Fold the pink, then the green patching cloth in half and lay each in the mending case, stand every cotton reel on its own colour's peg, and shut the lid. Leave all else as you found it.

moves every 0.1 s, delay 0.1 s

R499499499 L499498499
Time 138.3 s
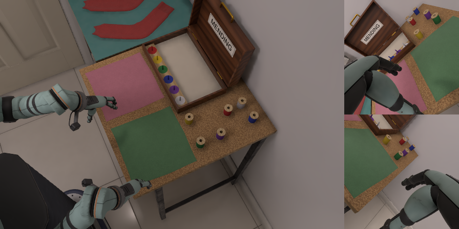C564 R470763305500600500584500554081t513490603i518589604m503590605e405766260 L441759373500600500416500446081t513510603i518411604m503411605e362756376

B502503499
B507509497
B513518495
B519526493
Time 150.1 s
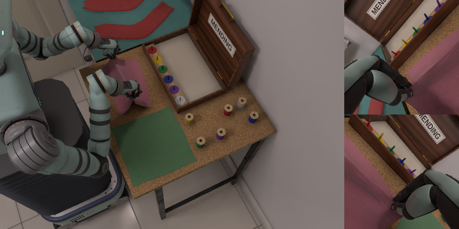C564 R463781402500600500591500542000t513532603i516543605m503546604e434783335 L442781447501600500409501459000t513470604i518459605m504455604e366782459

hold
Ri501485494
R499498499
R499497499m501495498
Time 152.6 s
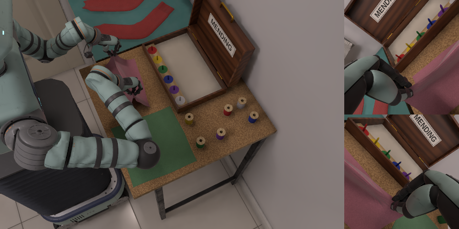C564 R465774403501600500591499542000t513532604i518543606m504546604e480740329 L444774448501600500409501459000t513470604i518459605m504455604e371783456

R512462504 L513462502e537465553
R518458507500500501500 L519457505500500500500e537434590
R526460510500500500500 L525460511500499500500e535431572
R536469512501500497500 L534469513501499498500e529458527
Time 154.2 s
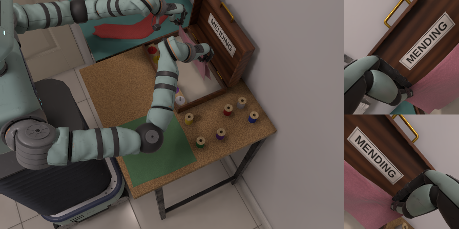C564 R533754425524596512588473540000t513532604i518543605m504546605e482731338 L513754469524596511413527459000t513470604i518459605m504455604e413745474

R529513513503500494500 L529513514504500493500
R515519507 L516519508
R504524501e496507505 L504523503
R497526499e496509501 L497526499
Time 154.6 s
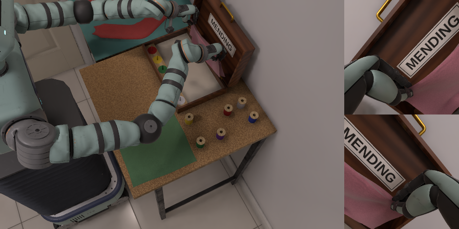C564 R544763430530594514586467539000t513532604i518543605m504546605e480732345 L523763474531594514415534460000t513470604i518459605m504455604e417743471

R493526496 L493526497500501500500
R488526494500499501500 L488527495499500501500
R484526491499500502500 L483526493499500503500e490513502
R481524489498500504500 L480523491498500504500
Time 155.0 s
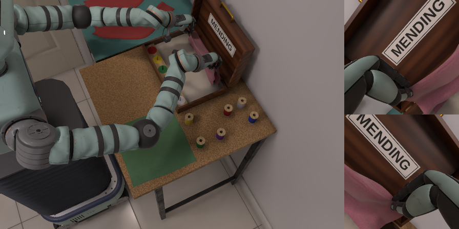C564 R541774428529595514586468540000t513532604i518543605m504546605e479736343 L520774472530594513414533460000t513470604i518459605m504455604e414748470

R478522489497500506500 L478521490498500505500
R476519489497500506500 L477519489497500506500
R476517489497500507500 L476518489497500507500
R478516489496500507500 L477516490497500507500
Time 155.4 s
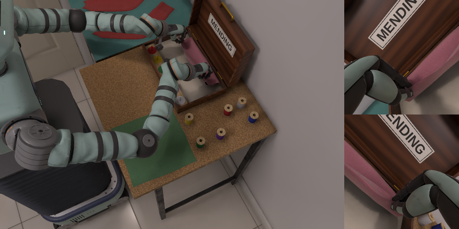C564 R530784423520598510589478541000t513532604i518543605m504546605e477744337 L509785467521597509412523459000t513470604i518459605m504455604e407756471

R479515489496500507500e498505494 L479514491497500507500
R481513491497500507500e499503495 L481512491497500507500
R483511492497500506500 L484510492497500506500
R485508493497500505500 L486509493497500506500
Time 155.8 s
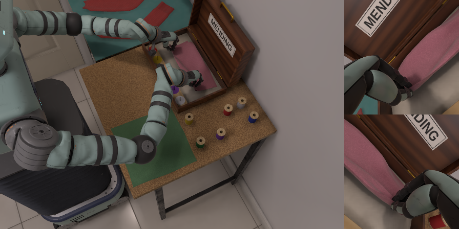C564 R521791419510599505590489542000t513532604i518543606m504546605e476747334 L500791464511599505410512458000t513470604i518459605m504456604e403760471

R489505494498500504500 L489506494498500505500
R494503496499500503500 L493503497
hold
R499498500
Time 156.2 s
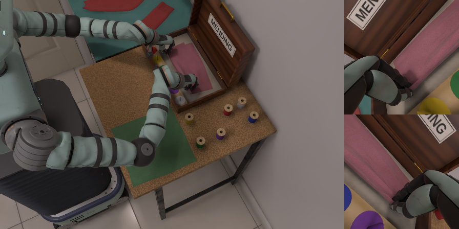C564 R518793417506600503591493542000t513532604i518543605m504546605e476748333 L497793462507600503410508458000t513470604i518459605m504456604e401761471

hold
Rt501518493i499486494m500495498 Lt502482493i497514493m500503499
Rt500508496i500495497m500501499 Lt501491496i499504497m499497500
Rt500495500i501510501m500508501 Lt500503500i500489501m499490501
Rt500489501i502514501m500512501 Lt499509500i500484500m499487501
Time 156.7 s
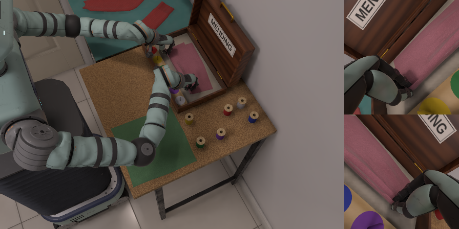C564 R518793417506600503591494542000t513532604i516543606m503546604e476748333 L497793462507600503410508458000t513470604i519459605m504455604e401761471

Rt500487501i501516500m500511501 Lt499511501i499483500m500489501
Rt500491501i500509499m500506500 Lt499508501i499489500m500494501
Rt500496500 Li499496500
hold
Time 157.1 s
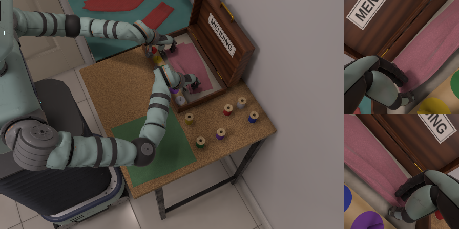C564 R518793417506600503591494542024t513521605i518558605m503558605e476748333 L497794462507600503410508458024t512479604i518442605m503442605e401761471

hold
hold
R498496499 L498496499
R497491498 L496490498
R495484497 L495484497499500500500
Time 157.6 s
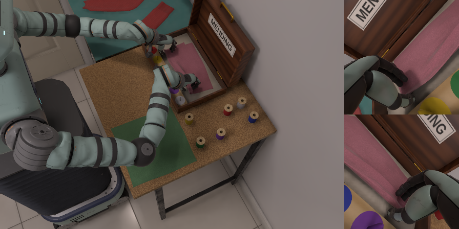C564 R518792417506600503591494542025t513521604i518558605m503558605e476748333 L497793462507600504409508458025t512480604i518442605m503442605e401761471

R495477498 L495478498
R495472496499500501500t500495500i500505500m500505500 L495471496499500501500t500504500i500495500m500496500e506491504
R493464490499500502500t500489500i500510500m500510500 L494464490499500503500t500510500i500490500m500490500
R491465479499500503500t500484500i500515500m500515500 L492465480499500503500t500515500i500485500m500485500
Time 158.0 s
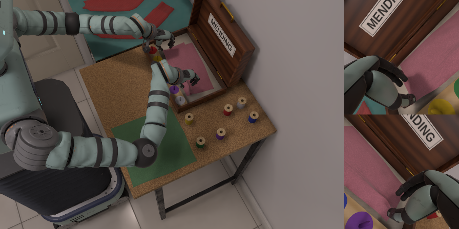C564 R516782415505600502591495542029t513519604i518560605m503560605e477745331 L495782460506600502409506458028t512481604i518440605m503440605e402759472

R488478465499501502500t500485500i500515500m500515500 L490477465500501502500t501516500i500485500m500485500
R486490454e501497458 L488490454500501501500
R486496449499501501500 L487496450
R486499450 L487499450500501501500t500502500
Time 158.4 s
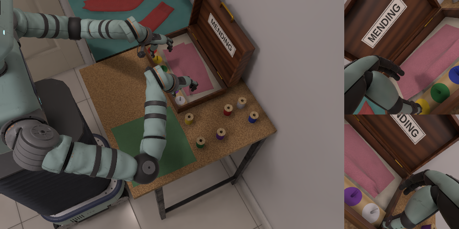C564 R511774400503600502591496541060t513503605i518576605m503576605e479742318 L490774445503600501409504459060t513497605i518424605m503425605e406760466

R485500450499501501500 L487500451e507506478
R485501450 L487500452499501500500e510497489
R485503451499501501500 L487501453499501500500e513490495
R486505451 L486504453499501501500e516487495
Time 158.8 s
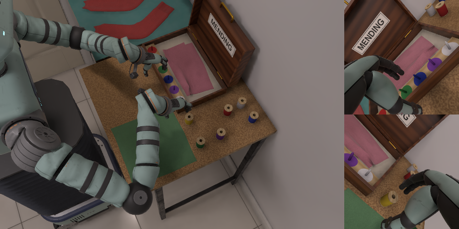C564 R504774378503600501591497540062t513502604i518577605m503577605e474740296 L485775423503600501408503460062t513498605i518424605m503424605e409763457

R486507451499501501500 L487506452e518485493
R485509452 L487509453500501501500e517487487
R486511452500501501500 L487511454e511497478
R486513454 L487512456499501501500e505505471
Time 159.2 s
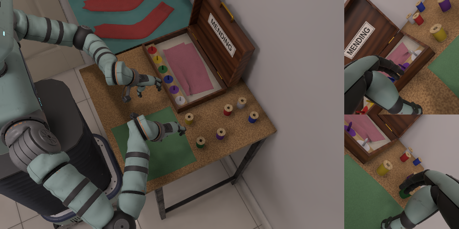C564 R498778356502600501592498539062t513502604i518577605m503577605e464733275 L479779402502600502408503461062t513498605i518424605m503424605e416758453

R486513457499501501500 L488513458e503506470
R488511463 L489511464499501500500
R492508473 L492508475
R495505484 L495505485
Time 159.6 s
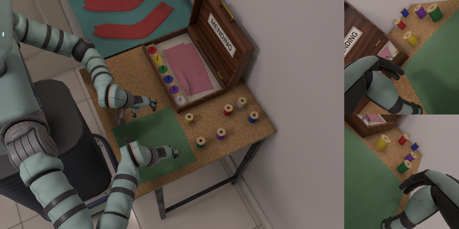C564 R493784339501600501592499538062t513502604i518577605m503577605e452721261 L475785385502600501407502462062t513498605i518424605m503424605e417760440

R497501494 L497501494
hold
hold
hold
hold
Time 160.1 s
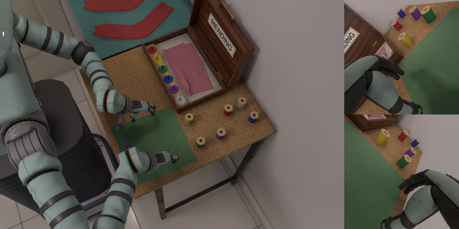C564 R492785336501600501592499538062t513502604i518577605m503577605e449717259 L474786382502600500407502462062t513498605i518424605m503424605e417761437

hold
L498498501
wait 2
R498508501 L499508500500500501500
R498519502 L499518500
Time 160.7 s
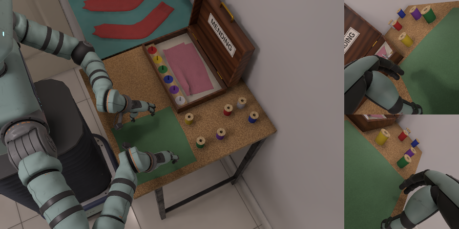C564 R492786336501600500592499538062t513502604i518577605m503577605e449717259 L474786382501600500407502462062t513498605i518424605m503424605e417761437

R499521502500501500500 L499520501
R499518501 L499517501
R498514501 L499514501
R498509501 L498510501e501498503
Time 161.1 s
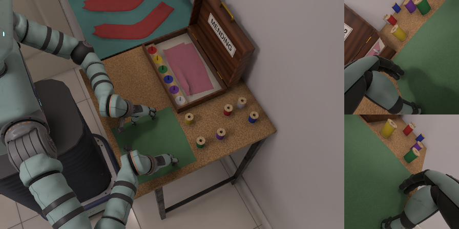C564 R492795336500600500593499537062t513502604i518577605m503577605e449726260 L474795382501600501407501462062t513498605i518424605m503424605e416762438

R498504500 L498504501
hold
R499500500
hold
Rt500503500i500496500m500497500 Lt500498500i500503500m500503500
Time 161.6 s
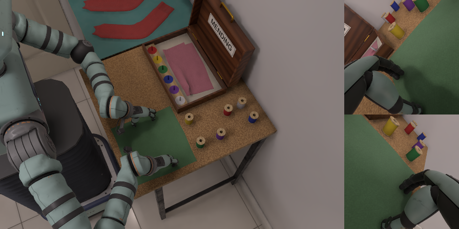C564 R492797336501600500593499537062t513502604i518577605m503577605e448729260 L473797382501600501407501462062t513498605i518424605m503423605e416761439

Rt500505500i500494500m500495500 Lt500495500i500505500m500505500
Ri500494500 Li500505500
Rt500506500i500494500 L499500500i500505500
Ri500494500m500495500 Lt500495500i500505500m500505500
Rt500506500i500494500m500495500 Li500505500
